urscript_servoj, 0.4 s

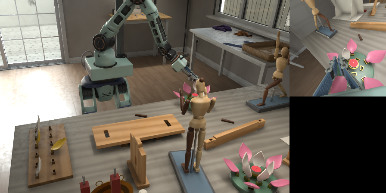R joints -44 33 20 128 24 -33 -20, 336 498 141, 46 61 -64, 77 -63 -4, 5. Torso joints 374. Base. Camera 1578 -352 790, -82 33 -46, 37 93 2
servoj([-0.7712, 0.5835, 0.3438, 2.2337, 0.4195, -0.5834, -0.3559])
rq_move(245)
set_torso([0.374])
set_base([0.000, 0.000, 0.0000])

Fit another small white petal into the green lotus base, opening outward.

servoj([-0.7638, 0.6125, 0.3482, 2.2336, 0.3912, -0.6075, -0.3460])
rq_move(255)
